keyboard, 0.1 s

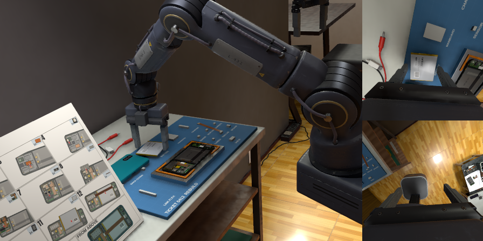R 375 292 1320, 0 100 0, 82 0 57, 110. L -139 525 1081, 0 100 0, 93 0 -36, 78. Base. Camera 557, -4 39 92, 99 10 0

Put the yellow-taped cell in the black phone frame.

L> x3
